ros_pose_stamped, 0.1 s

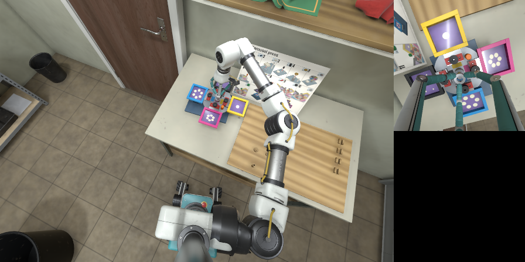R 687 -29 130, -1 -1 -100, -48 88 0, 24, tips 0 -16 199, 17 10 199, -17 10 199. Base. Camera 138 5 958, 35 6 -93, 16 -99 0
pose: {position: {x: 0.6869, y: -0.0292, z: 0.1300}, orientation: {x: 0.247, y: -0.969, z: 0.001, w: 0.007}}
gripper: {position: 0.0244}
thumb: {thumb_x: 0.0000, thumb_y: -0.0164, thumb_z: 0.1990}
index: {index_x: 0.0169, index_y: 0.0097, index_z: 0.1990}
middle: {middle_x: -0.0173, middle_y: 0.0098, middle_z: 0.1990}
base: {forward: 0.0000, left: 0.0000, turn_left: 0.000}

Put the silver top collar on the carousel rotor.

pose: {position: {x: 0.6890, y: -0.0283, z: 0.1264}, orientation: {x: 0.247, y: -0.969, z: 0.001, w: 0.003}}
gripper: {position: 0.0095}
thumb: {thumb_x: 0.0000, thumb_y: -0.0082, thumb_z: 0.1966}
index: {index_x: 0.0047, index_y: 0.0028, index_z: 0.1955}
middle: {middle_x: -0.0054, middle_y: 0.0032, middle_z: 0.1953}
